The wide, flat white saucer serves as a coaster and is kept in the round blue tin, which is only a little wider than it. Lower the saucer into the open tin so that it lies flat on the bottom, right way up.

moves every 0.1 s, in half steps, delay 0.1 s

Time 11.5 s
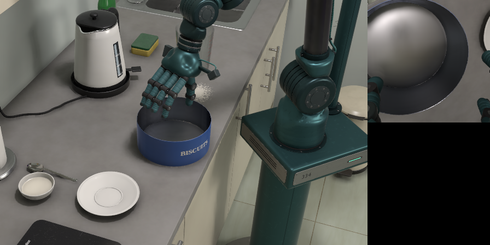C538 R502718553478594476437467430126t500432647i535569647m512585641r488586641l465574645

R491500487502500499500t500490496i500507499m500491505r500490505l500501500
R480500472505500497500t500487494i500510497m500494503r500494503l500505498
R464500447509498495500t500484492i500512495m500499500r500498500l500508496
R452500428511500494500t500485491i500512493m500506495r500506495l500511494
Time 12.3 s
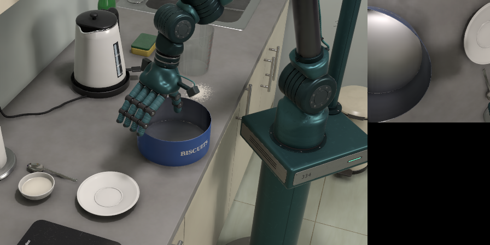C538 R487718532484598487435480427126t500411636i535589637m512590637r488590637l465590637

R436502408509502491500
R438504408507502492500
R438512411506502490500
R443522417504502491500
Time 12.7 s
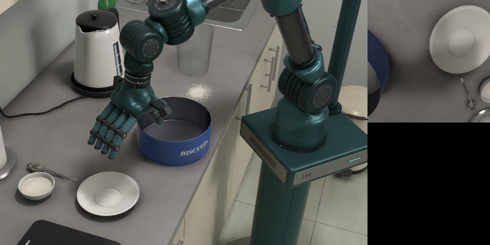C538 R474719513491599494433489427126t500405632i535592635m512593634r488593634l465593634

R453542435503502494500
R466558450503500496500
R479566470503500496500
R490562485
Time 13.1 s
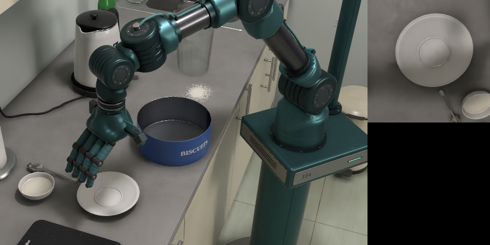C538 R465728501496600497432495427126t500405631i535592635m512593634r488593634l465593634

R495548496
R499532498
R500514500
R500504500
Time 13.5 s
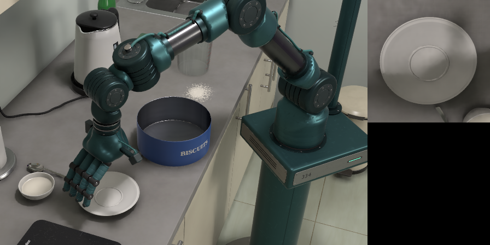C538 R464737500497600497432496427126t500405631i535592635m512593634r488593634l465593634

hold
hold
R500506500
R500516500
R500528500
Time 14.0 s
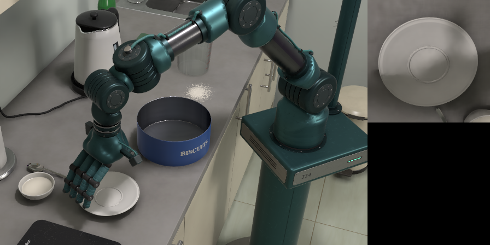C538 R464738500497600497432495427126t500405631i535592635m512593634r488593634l465593634

R500534500
R501536502
R500536500
R501530502
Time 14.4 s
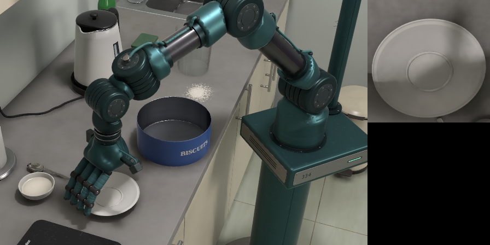C538 R464745500497600497432495427126t500405631i535592635m512593634r488593634l465593634

R500520500
R500510500
hold
hold
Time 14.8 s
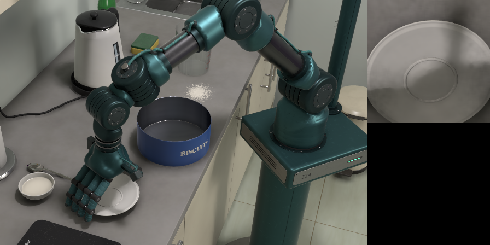C538 R464749500497600497432496427126t500405631i535592635m512593634r488593634l465593634

hold
Rt500503503i500497503m500498501r500497502l500497502
Rt500507505i500493505m500494503r500494504l500494504
Rt500510508i500490508m500491506r500490507l500490507
Rt500512509i500488508m500489508r500489508l500489508
Rt500512508i500488507m500489507r500488507l500488507
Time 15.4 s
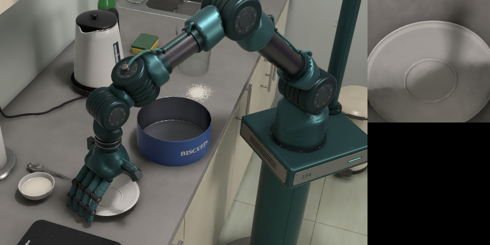C538 R464749500497600497432495427126t500410636i535585640m512587638r488587639l465587639

Rt500512507i500488506m500489507r500488507l500488507
Ri500495503m500500499r500500499l500494504
Rt500505503i500501500l500496503
Rt500506503i500499500m500496502r500496502l500499500
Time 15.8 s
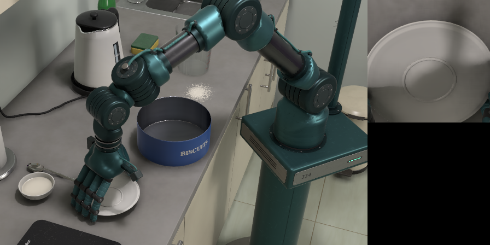C538 R464748500496600497432495427126t500416640i535577645m512583641r488583642l465577645

Rt500512506i500495502m500491505r500491505l500495502
Rt500518508i500491503m500488506r500488506l500493502
Rt500521508i500491503r500487505l500492502
Rr500488505l500493502
Ri500493503l500495502
Rm500489505l500495502
hold
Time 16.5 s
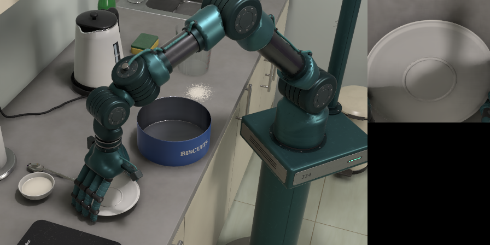C538 R464748500496600497432495427126t500418641i535576645m512582642r488582642l465575645

hold
Rt500515507i500499500m500505497r500505497l500499500
Rm500508496r500508496
Ri500498500m500509495r500509495l500498500
Ri500494502m500506496l500494502
Rt500512505m500499501r500499501l500492503
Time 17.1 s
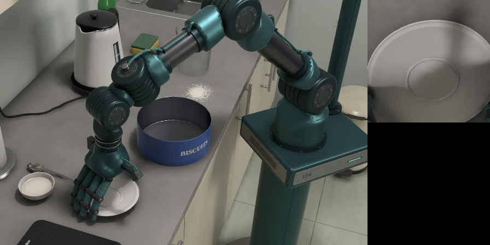C538 R465748500497600497432496427126t500421642i535580643m512591638r488590638l465579644

R499502498498500501500m500495503r500496503
hold
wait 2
R500496500
R500490500
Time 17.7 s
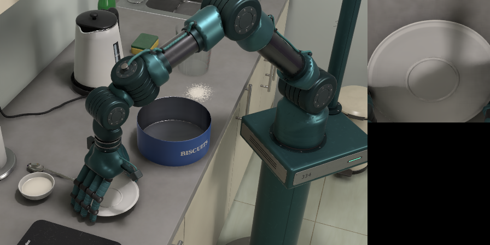C538 R465748500497600497432496427126t500421642i535579643m512587640r488587640l465578644

R499480498
R499472498
R500468500
R500468500
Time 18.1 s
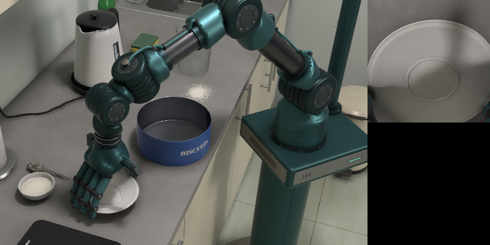C538 R464744500497600497432495427126t500421643i535579643m512587640r488587640l465578644

R500476500
R500484500
R500492500
hold
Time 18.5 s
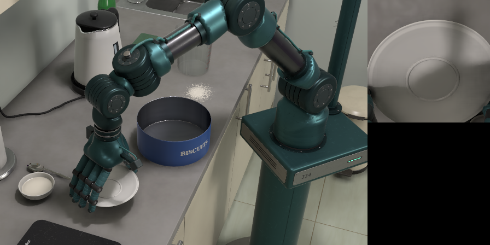C538 R465740500497600497432495427126t500421643i535579643m512587640r488587640l465578644

hold
hold
R500490500
R500482500
R501466502
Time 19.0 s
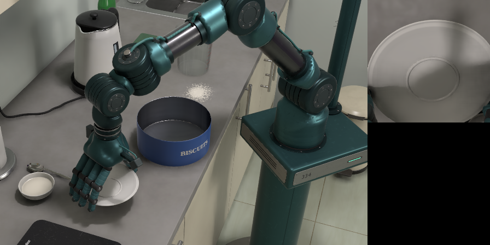C538 R464740500497600497432495427126t500421643i535579643m512587640r488587640l465578644

R502454504
R508442510
R512438518
R524438535498500501500
